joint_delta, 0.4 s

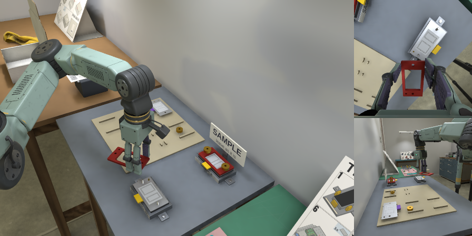R joints -40 103 71 129 68 98 -21, 531 -151 95, -1 2 -100, -95 -31 0, 55. Torso joints 579. Base. Camera 165 -621 673, 59 54 -59, 68 -73 1

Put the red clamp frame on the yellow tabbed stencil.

R631484518479528496673490 B500500500
